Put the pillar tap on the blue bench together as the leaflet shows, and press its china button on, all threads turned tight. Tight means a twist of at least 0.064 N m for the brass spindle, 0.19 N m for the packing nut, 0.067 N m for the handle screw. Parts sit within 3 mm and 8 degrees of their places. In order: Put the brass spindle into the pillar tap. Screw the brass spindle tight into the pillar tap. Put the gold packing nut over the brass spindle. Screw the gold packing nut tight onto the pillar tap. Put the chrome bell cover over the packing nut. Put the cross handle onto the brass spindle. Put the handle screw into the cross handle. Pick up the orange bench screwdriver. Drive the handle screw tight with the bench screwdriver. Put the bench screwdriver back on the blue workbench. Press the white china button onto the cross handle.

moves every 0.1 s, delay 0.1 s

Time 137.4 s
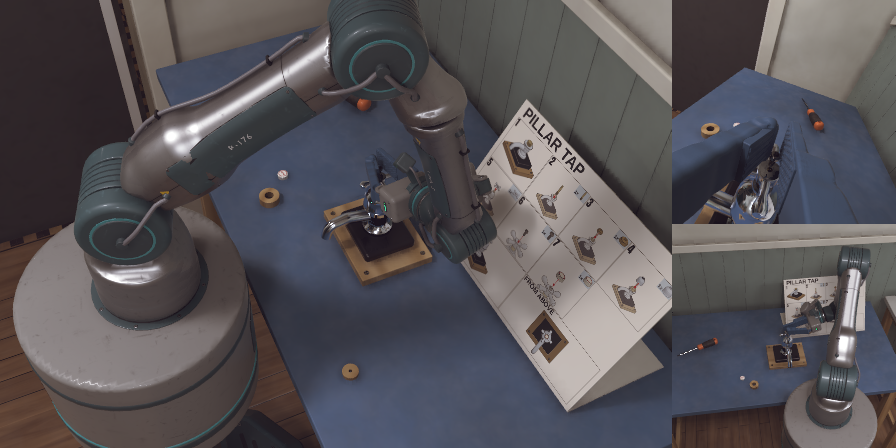C550 R515745493457528586589498546008e509639435

R499501500
hold
R498500500
R498501500
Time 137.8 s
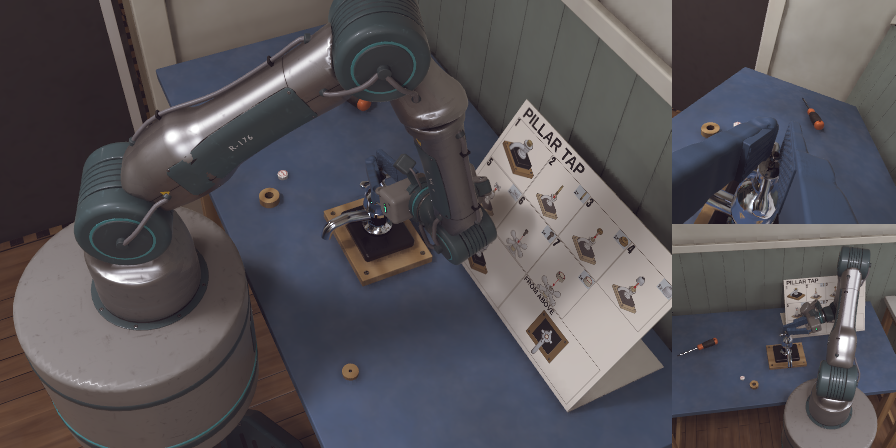C550 R515745493456528585589498546008e509639435

hold
R499500501
R499500501
R499501500
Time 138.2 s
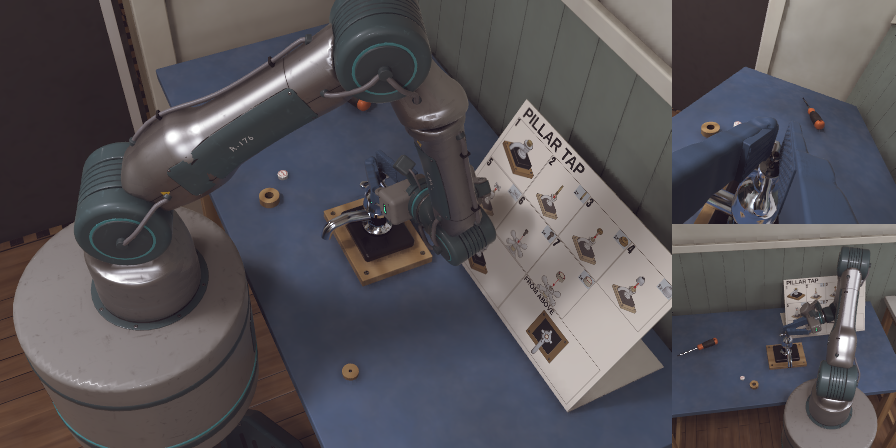C550 R515746493456528585589498546008e509640435

hold
R499500500
hold
R499501500
R499501500
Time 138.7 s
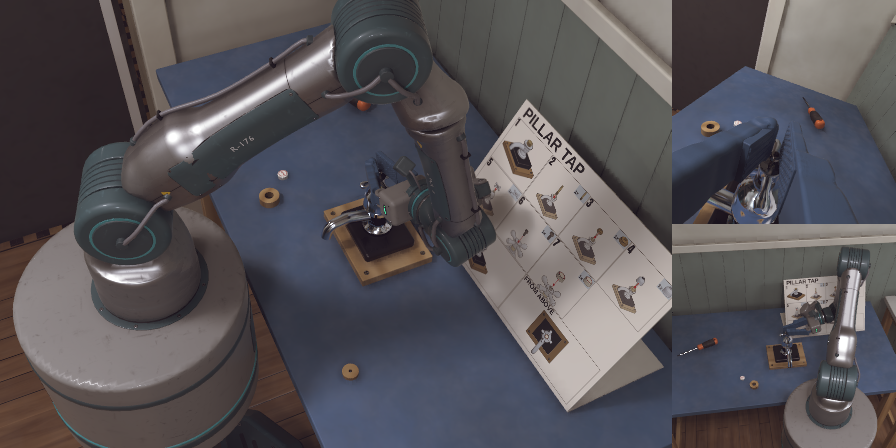C550 R515747493456528585589498546008e510640435

hold
R499500500
R499501500
hold
R499499500
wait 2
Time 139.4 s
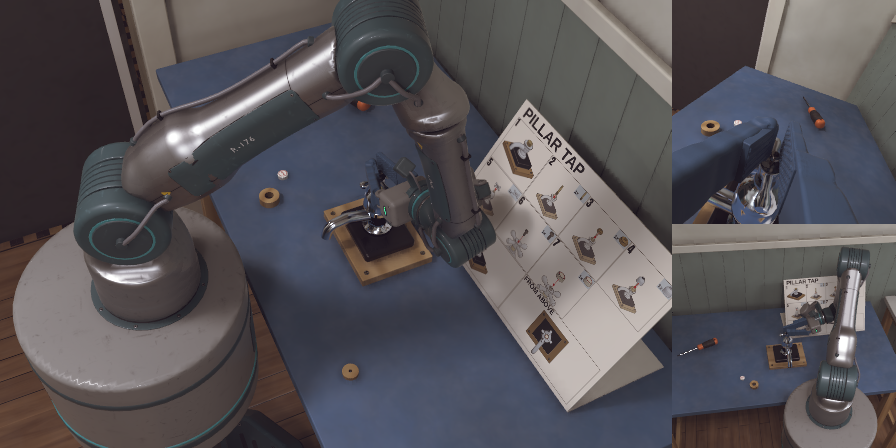C550 R515747493456528585589498546008e510641435

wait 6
R499500500
hold
hold
hold
hold
R498499500
hold
R499500501
R500500501
R500499500
R500499499
hold
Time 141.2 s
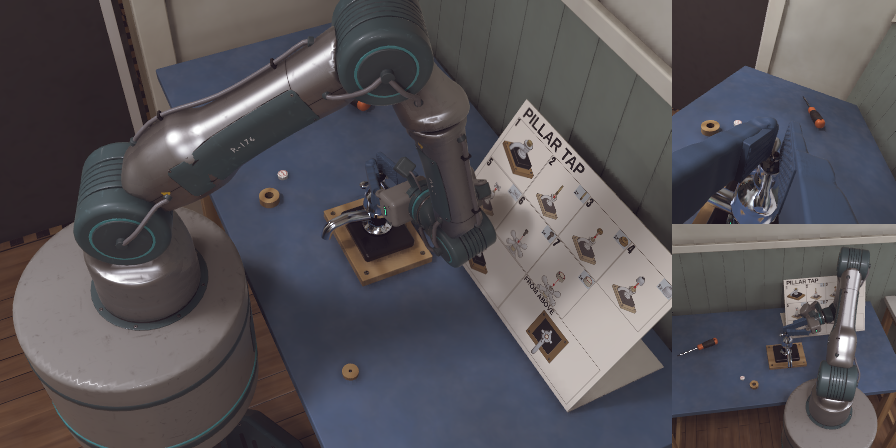C550 R516747493456528585589498546008e510641435

R499500499
R498500499
R497500499
R498499500
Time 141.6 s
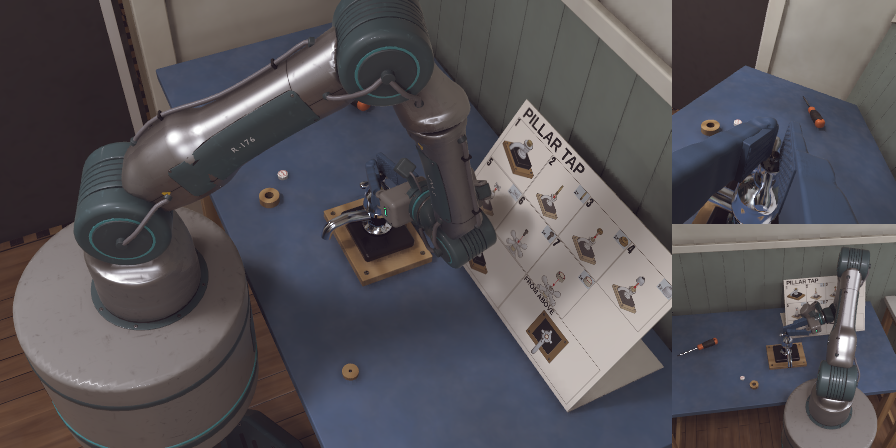C550 R516747493457528586589498546008e510641435

hold
R499500500
R499501500
hold
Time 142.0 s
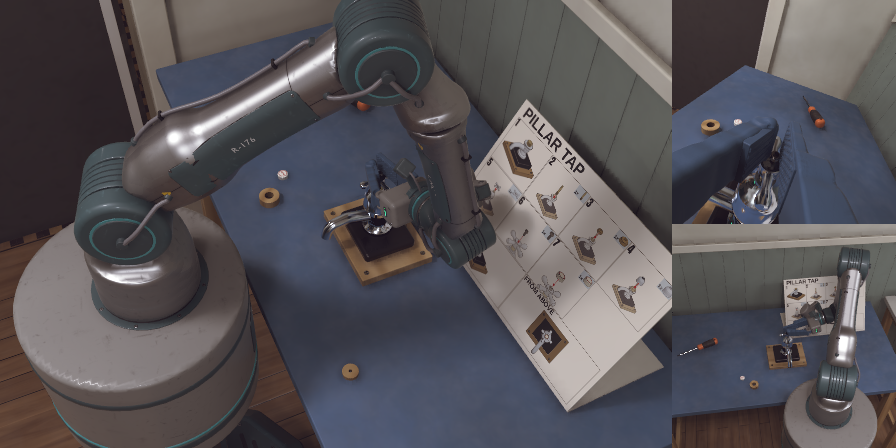C550 R516747493457528586589498546008e510641435

R499500500
R499501500
hold
R499500500
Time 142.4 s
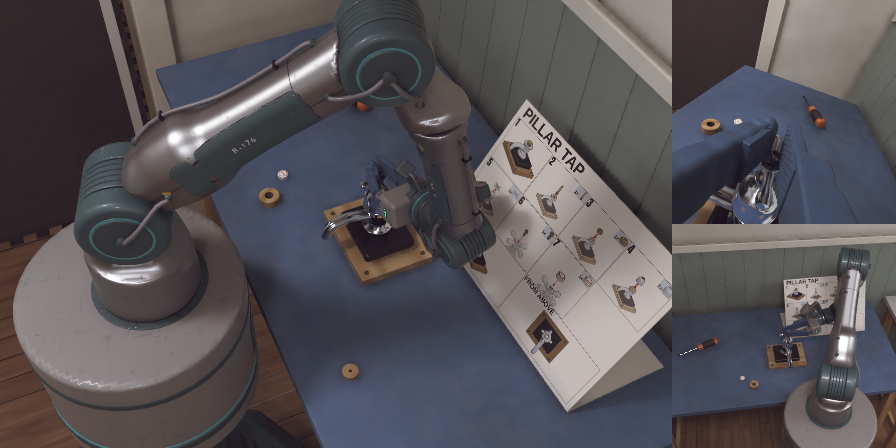C550 R516748493456528585589498546008e511642435

R499501500
hold
R499500500
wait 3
R499499500
hold
hold
R498500500
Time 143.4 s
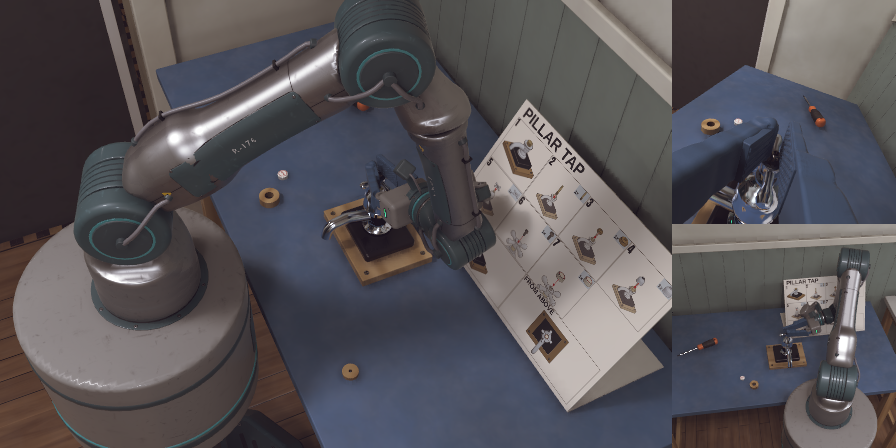C550 R516748493456528585589498546008e511642435

hold
R499500500
R499499501
hold
R500500500
R500500499
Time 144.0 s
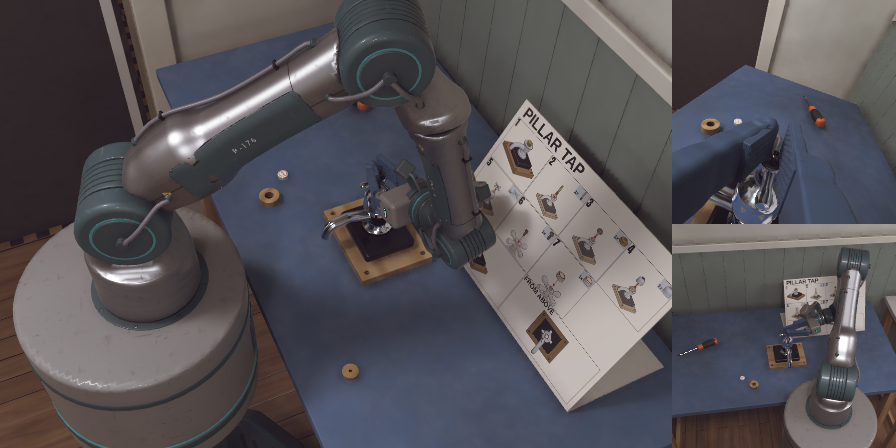C550 R516748493456528585589498546008e511642435

hold
R499499498
R498500498
hold
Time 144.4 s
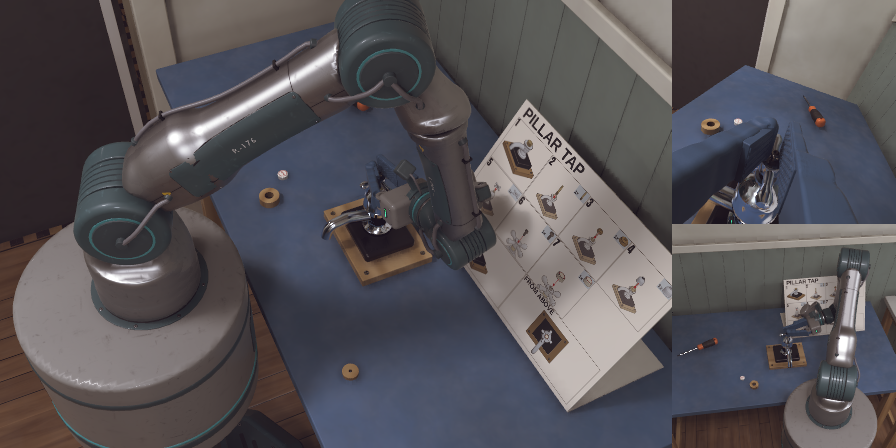C550 R516748493456528586589498546008e511642435

hold
R497499499
R496499499
R496500500
R497500500
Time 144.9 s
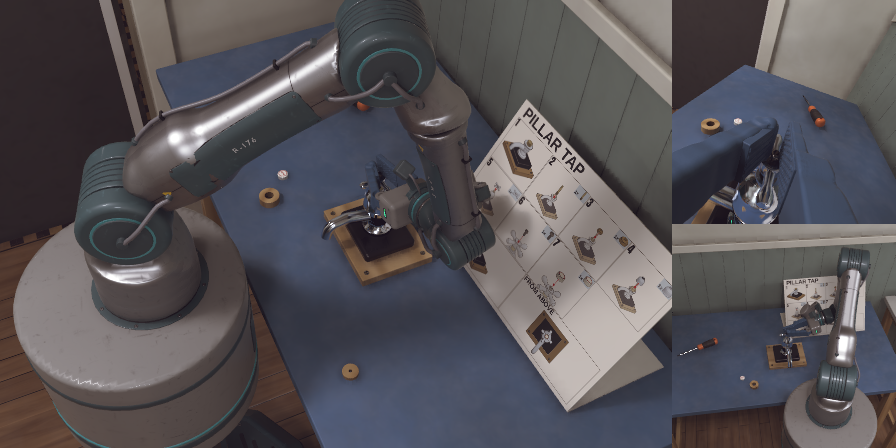C550 R516748493457528586589498546008e510641435

R498499501
R499499501500501500500
R499500501
hold
R500500501
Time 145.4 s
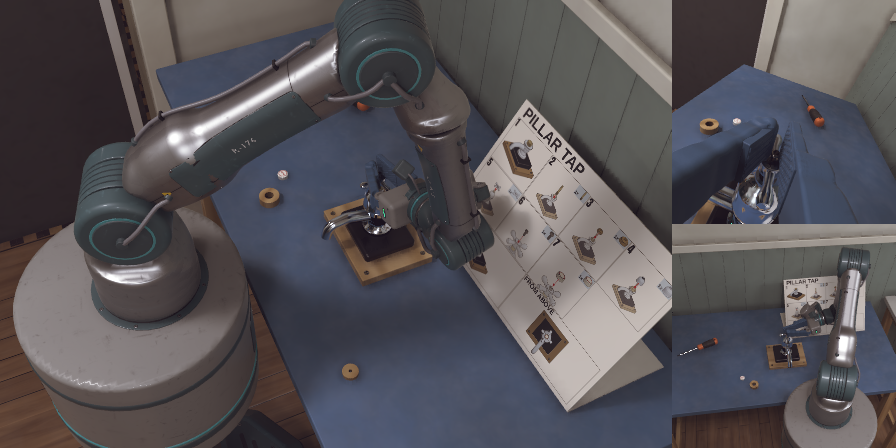C550 R516748493457528586589498545008e510641435

hold
hold
R499499501
hold
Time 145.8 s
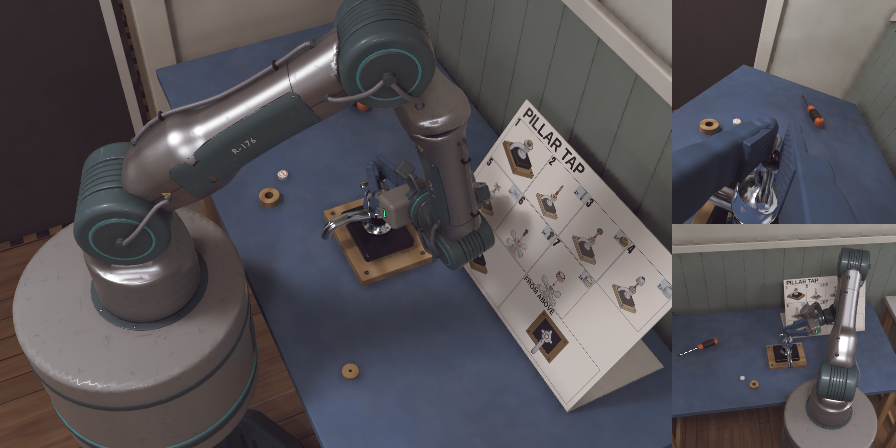C550 R516748493457528586589498545008e511642435

R500500502
R500500503
R501499503500500500500
R501500502
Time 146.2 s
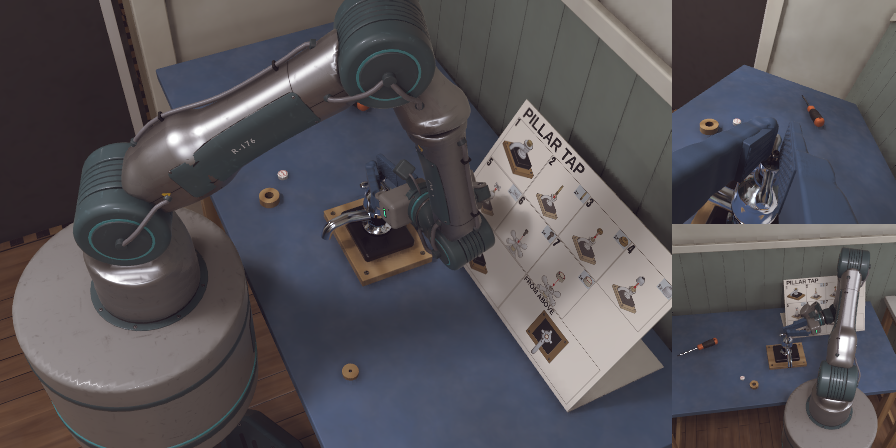C550 R516748493457528586589498545008e511642435

R500500501500500500500
hold
R499500500
R499500500499500500500
hold
